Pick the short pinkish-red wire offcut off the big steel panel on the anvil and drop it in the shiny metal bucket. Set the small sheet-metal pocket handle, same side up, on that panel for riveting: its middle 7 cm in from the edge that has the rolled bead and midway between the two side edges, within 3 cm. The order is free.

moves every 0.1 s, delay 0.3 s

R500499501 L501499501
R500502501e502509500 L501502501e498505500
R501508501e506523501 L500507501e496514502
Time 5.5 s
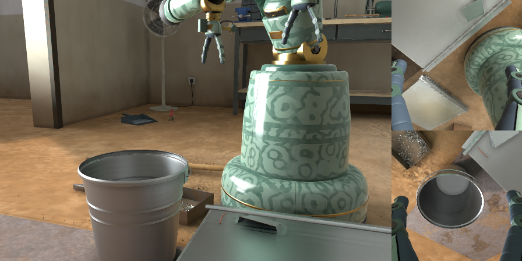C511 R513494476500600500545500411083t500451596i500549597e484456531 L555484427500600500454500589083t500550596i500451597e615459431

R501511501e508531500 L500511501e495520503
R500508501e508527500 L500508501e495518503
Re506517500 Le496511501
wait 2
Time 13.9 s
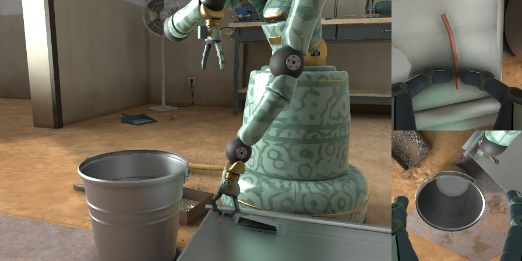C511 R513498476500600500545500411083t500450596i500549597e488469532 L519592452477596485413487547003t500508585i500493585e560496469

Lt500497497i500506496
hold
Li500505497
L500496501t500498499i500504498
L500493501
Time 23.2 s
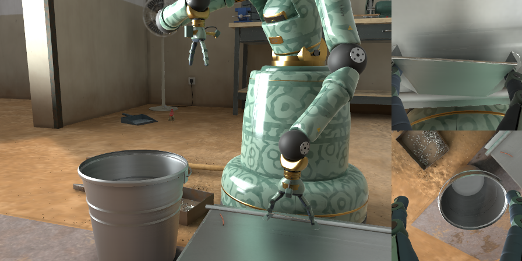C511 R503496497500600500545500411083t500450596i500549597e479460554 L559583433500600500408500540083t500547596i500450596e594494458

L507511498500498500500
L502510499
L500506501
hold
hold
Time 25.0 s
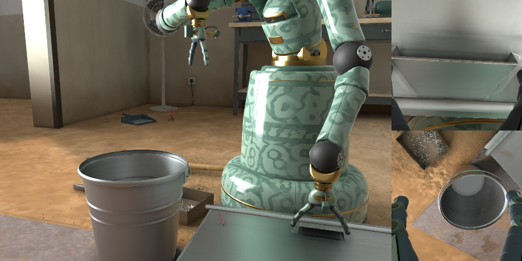C511 R503496497500600500545500411083t500450596i500549597e479460554 L573589429500600500404500530083t500558591i500442592e595494457

L500486500
L500473500
L500470501
L500474501
L500485500
hold
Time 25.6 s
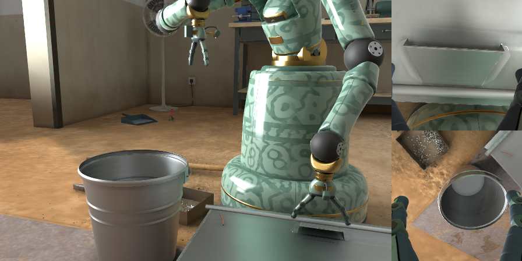C511 R503496497500600500545500411083t500450596i500549597e479460554 L572581429500600500405500530083t500557592i500443592e602492457

L500499500
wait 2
Lt500499500i500501501
Lt500497502i500504503
Lt500494503i500507504
Lt500494504i500507504
Lt500495503
hold
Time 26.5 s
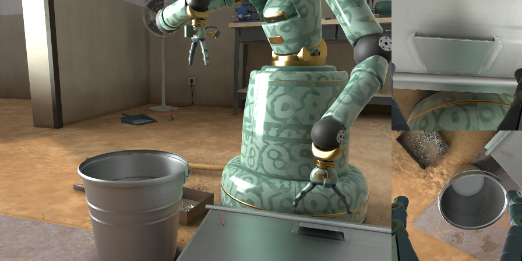C511 R503496497500600500545500411083t500450596i500549597e479460554 L573576429500600500404500530083t500556592i500443593e608489458

hold
hold
L489500502497503500500e495502499
L477502505493507501500e490506502
L468504507491510502500
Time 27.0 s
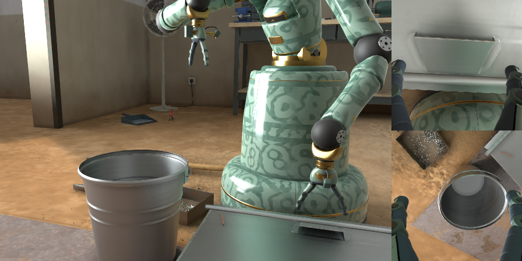C511 R503496497500600500545500411083t500450596i500549597e479460554 L572576429500600500404500530083t500550597i500450596e608489458

L461505508489512502500
L458506509488513502500
L457506509488513502500
L457505509488513501500
L457505509488513502500
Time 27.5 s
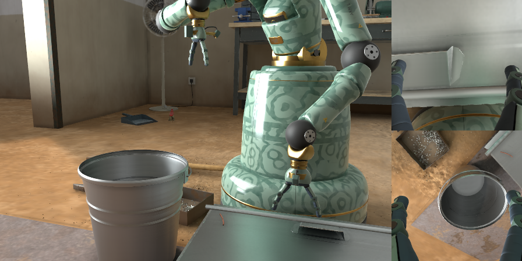C511 R503496497500600500545500411083t500450596i500549597e479460554 L557578432496599486411503545083t500550597i500450596e601493460

L458506509488513502500
L461505508488512502500
L469503506491510501500
L479502505494507501500
L490501502
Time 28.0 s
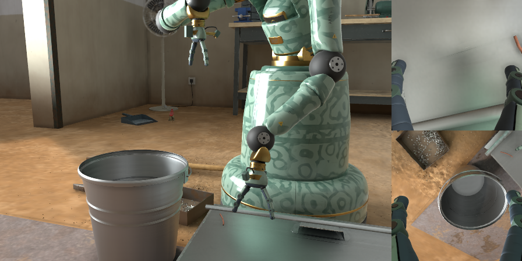C511 R503496497500600500545500411083t500450596i500549597e479460554 L533582437486593466424512564083t500550597i500450596e585498467

L498500501499501500500
L501499500
L501499500
hold
hold
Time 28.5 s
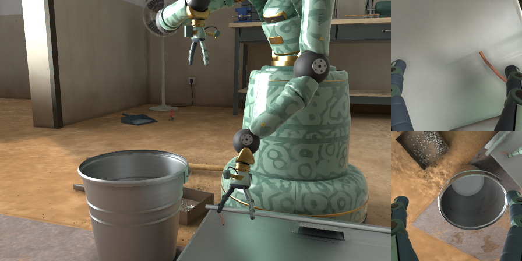C511 R503496497500600500545500411083t500450596i500549597e479460554 L525583439482590460430516569083t500550597i500450596e575499469

L501499499
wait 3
L501500500
L500502500
L500504501
L499504501501500500500
L499504501
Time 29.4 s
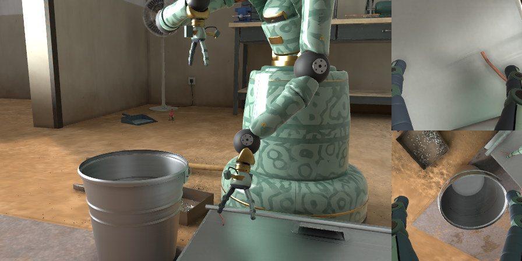C511 R503496497500600500545500411083t500450596i500549597e479460554 L526583438482590460429516569083t500550597i500450596e575499469

L500504501
L500504501
L500503501
L500502500
L500501500
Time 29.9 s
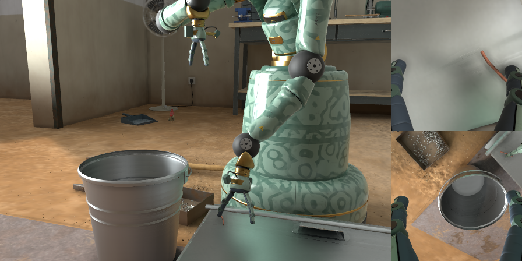C511 R503496497500600500545500411083t500450596i500549597e479460554 L525586439482590461430516569083t500550597i500450596e572499469

L501501500
L501501500
L501502501
L500499501
hold
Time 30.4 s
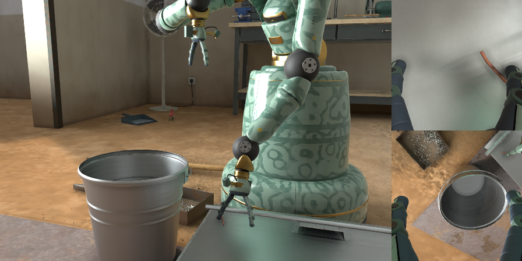C511 R503496497500600500545500411083t500450596i500549597e479460554 L525588439482590461429516569083t500550596i500450596e569498469

L501498500
Lt500499500
hold
hold
L504499501500500499500
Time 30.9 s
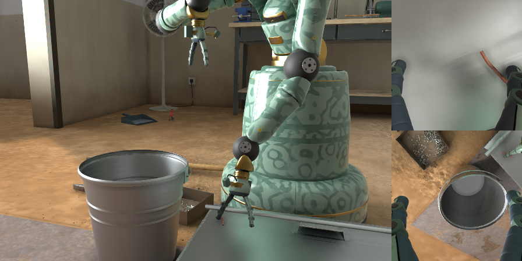C511 R503496497500600500545500411083t500450596i500549597e479461554 L525588439482590461429515569083t500550596i500450596e569498469

L508498501500500498500
L512498501500500497500
L513498501500500497500
L515498501500500498500
L515498502500500498500
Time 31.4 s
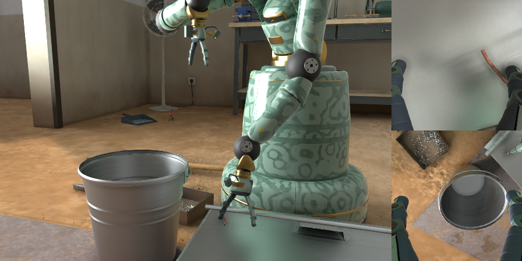C511 R503496497500600500545500411083t500450596i500549597e479460554 L527587439484591461430517569083t500550596i500450596e571498469

L512498501500500498500
L509498501
L505495501
L500492500
L499494500
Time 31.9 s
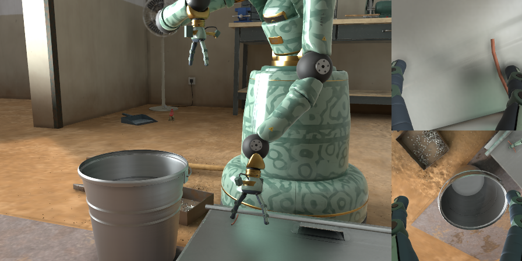C511 R503496497500600500545500411083t500450596i500549597e479460554 L534587439488591461431520569083t500549596i500450596e578499470

hold
hold
L498500502502497501500t500496500i500507500
L496500504504495501500t500487495i500513496
L495500504505494501500i500512495
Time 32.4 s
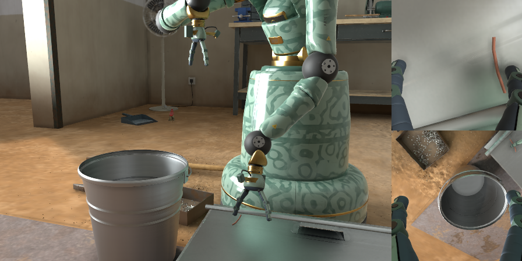C511 R503496497500600500545500411083t500450596i500549597e479460554 L535585440488591461431520569083t500549596i500450596e581499470

L495500504505493501500t500489492i500512490
L496500504505493501500t500488491i500511490
L496500504505493501500t500488493i500511493
L496500505506493502500t500490496i500510496
L495500505506493502500t500491498i500510498
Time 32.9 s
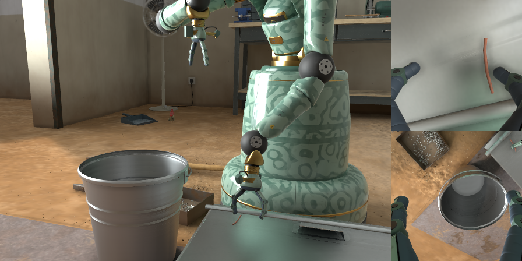C511 R503496497500600500545500411083t500450596i500549597e479460554 L533585441490594467424514564060t500536591i500465592e579499470

L495500505505493501500t500488499i500512499
L496499504505493501500t500487497i500508497
L496499504505493501500t500497500i500503500
L495500504505493501500t500502501i500503501
L496500504505494501500t500503501
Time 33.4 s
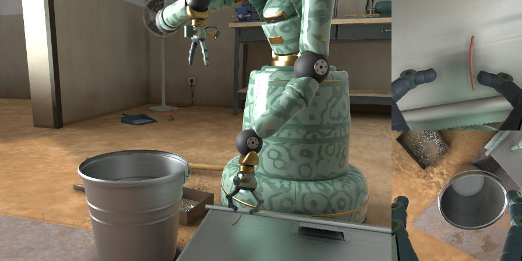C511 R503496497500600500545500411083t500450596i500549597e479460554 L531586444492597475416507554028t500520584i500481585e576499471

L497500503504495501500t500499501
Lt500496498i500508497
L500499501t500487492i500519486
Lt500499500i500499500
Li500494503
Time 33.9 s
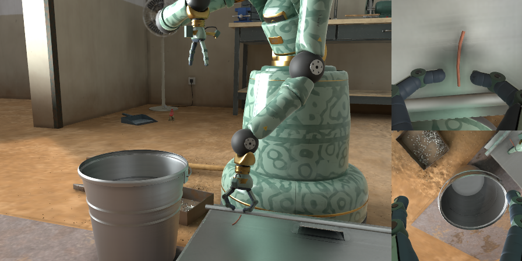C511 R503496497500600500545500411083t500450596i500549597e479460554 L529586446493598483411501545019t500516584i500486585e573499471

L500500500501500500500
L500502499
L501505499502500500500
L501507500503500500500
L500506499502500499500
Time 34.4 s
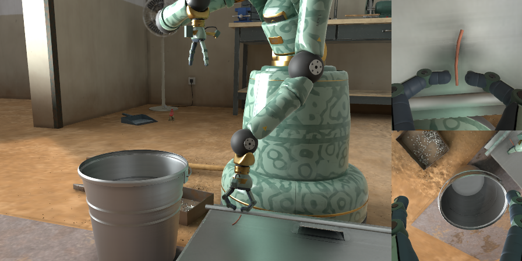C511 R503496497500600500545500411083t500450596i500549597e479460554 L528586446493598484410500544012t500513584i500489584e572499471

hold
L500500500
hold
hold
L501499501
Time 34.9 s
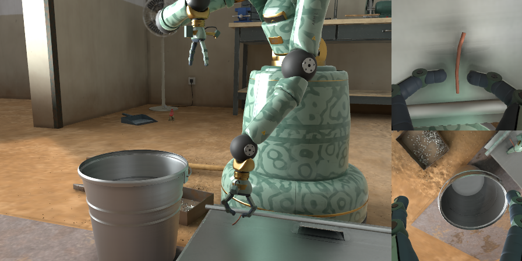C511 R503496497500600500545500411083t500450596i500549597e479460554 L528590446494599487410500544015t500514584i500487585e567498469

L501500501
L501502501
L501502500
L501502500501500500500
L500502501
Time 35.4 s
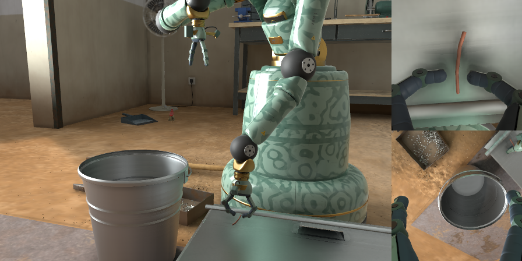C511 R503496497500600500545500411083t500450596i500549597e479460554 L528590446494599487410500544015t500514584i500487585e567498469

L500502501
L500501500
L500501500
L501501501
L501501501
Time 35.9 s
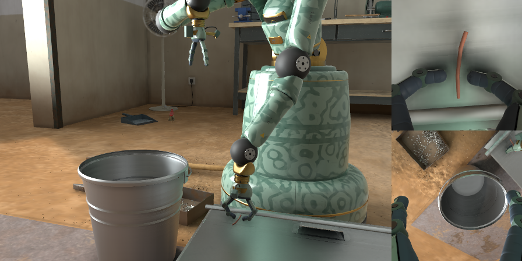C511 R503496497500600500545500411083t500450596i500549597e479460554 L529592446494599488410500544015t500514584i500487585e563497467

L501498500
hold
hold
hold
Lt500500501
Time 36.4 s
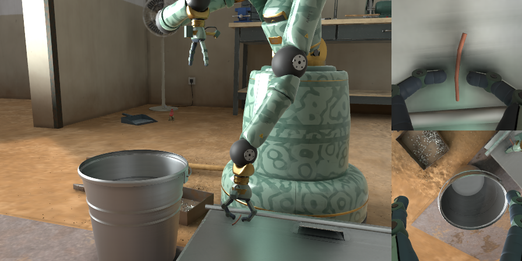C511 R503496497500600500545500411083t500450596i500549597e479460554 L528592446494599488410500544015t500513584i500487584e561496467

hold
Li500500501
L501499501
hold
Lt500501501
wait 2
Lt500496500i500505500
hold
Lt500496500i500505500
L500499500t500497500i500505500
Li500504500
Lt500497501i500504501
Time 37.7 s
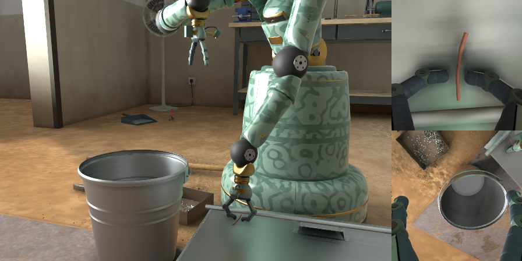C511 R503496497500600500545500411083t500450596i500549597e479460554 L529592446494599488410500544009t500510584i500490584e561496467

Lt500501500i500501500
Lt500499499i500504498
Lt500498498i500505497
Lt500497498i500506497
hold
L501496501
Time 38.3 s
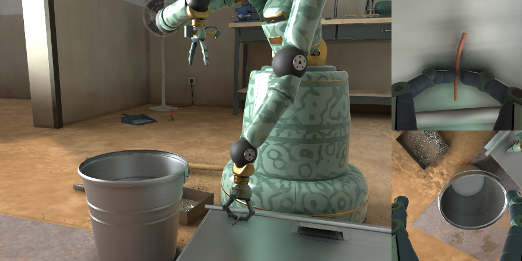C511 R503496497500600500545500411083t500450596i500549597e479460554 L528592446494599488410500544003t500508584i500494584e561496467

L501493501
L501490500t500497499
L500488500
L500487500
L500488500
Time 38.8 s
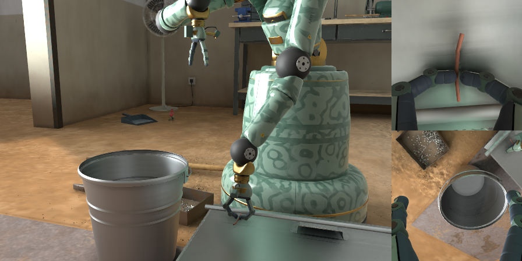C511 R503496497500600500545500411083t500450596i500549597e479460554 L529592446494599488410500544002t500508583i500495584e564497468

L501492500
Lt500496498
L500499500
hold
L499495500
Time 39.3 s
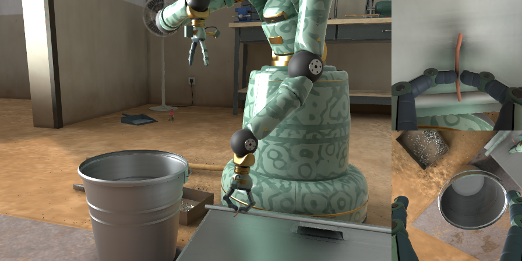C511 R503496497500600500545500411083t500450596i500549597e479460554 L529586446494599488410500544002t500508584i500495584e572499470

L496485501e510501500
L492473502e516501499
L489461504e518500500
L486455504e513500502
L482454505e505500502
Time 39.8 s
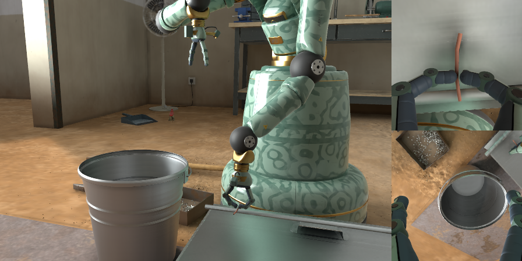C511 R503496497500600500545500411083t500450596i500549597e479461554 L528583446494599488410500544002t500508585i500495584e574499470

L477457506e495500501
L470463507e483499497
L463472509e472499497
L458482511e462497500
L454490511
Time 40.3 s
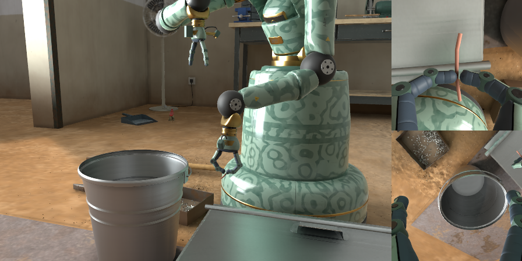C511 R503496497500600500545500411083t500450596i500549597e479460554 L519561449494599488410500544002t500508585i500495584e579499471

L453495511
L453499512
L454500511
L459500510
L471500508
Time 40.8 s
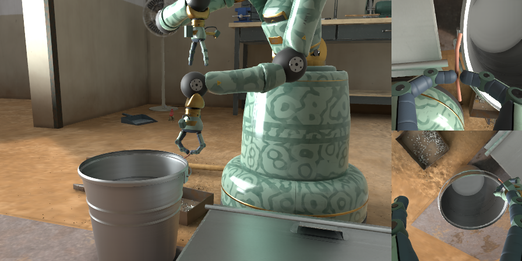C511 R503496497500600500545500411083t500450596i500549597e479460554 L496552455494599488410500544002t500508585i500495584e559496471

L483499505
L493499502
Lt500495497i500505498
hold
hold
